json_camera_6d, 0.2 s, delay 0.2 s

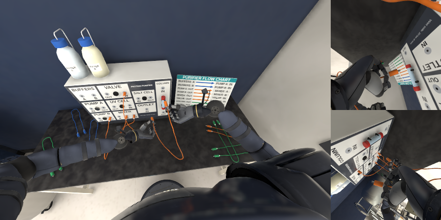R -2 -6 533, -97 -18 -15, -22 46 86, 0, tips 17 36 106, 19 51 108, 7 45 63, -10 43 56, -22 42 52. L -61 70 663, 67 -70 25, -35 -60 -72, 0, tips 18 -37 106, 19 -51 108, 6 -45 63, -10 -43 56, -22 -41 51. Base. Head -16 52. Camera 763, 0 -62 -78
{"right": {"position": [-0.002, -0.006, 0.533], "rotation": [0.087, -0.868, 0.490, -0.219, 0.463, 0.859], "gripper": 0.000, "thumb": [0.017, 0.036, 0.106], "index": [0.019, 0.051, 0.108], "middle": [0.007, 0.045, 0.063], "ring": [-0.010, 0.043, 0.056], "little": [-0.022, 0.042, 0.052]}, "left": {"position": [-0.061, 0.070, 0.663], "rotation": [-0.653, -0.395, 0.647, -0.354, -0.596, -0.721], "gripper": 0.000, "thumb": [0.018, -0.037, 0.106], "index": [0.019, -0.051, 0.108], "middle": [0.006, -0.045, 0.063], "ring": [-0.010, -0.043, 0.056], "little": [-0.022, -0.041, 0.051]}, "base": [0.000, 0.000, 0.000], "head": [-0.282, 0.901]}

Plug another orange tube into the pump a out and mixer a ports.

{"right": {"position": [-0.004, 0.009, 0.544], "rotation": [0.068, -0.837, 0.543, -0.190, 0.523, 0.831], "gripper": 0.000, "thumb": [0.018, 0.040, 0.104], "index": [0.020, 0.047, 0.105], "middle": [0.007, 0.045, 0.063], "ring": [-0.010, 0.043, 0.056], "little": [-0.021, 0.042, 0.051]}, "left": {"position": [-0.152, 0.045, 0.587], "rotation": [-0.624, -0.605, 0.495, -0.185, -0.501, -0.845], "gripper": 0.000, "thumb": [0.019, -0.045, 0.103], "index": [0.021, -0.044, 0.103], "middle": [0.006, -0.045, 0.062], "ring": [-0.010, -0.043, 0.056], "little": [-0.021, -0.041, 0.051]}, "base": [0.000, 0.000, 0.000], "head": [-0.282, 0.901]}
